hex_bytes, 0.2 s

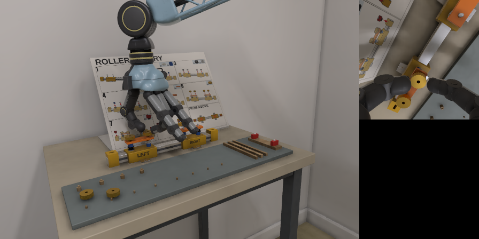R -94 202 658, 1 100 -1, 84 -1 -53, 22, tips 0 -24 158, 30 123 159, 0 22 160, -30 122 160. Camera 272, -1 26 97, 100 5 0

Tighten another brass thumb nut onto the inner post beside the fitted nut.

8127F77F67FC8025A6DAD800800800800800800800800800800800800
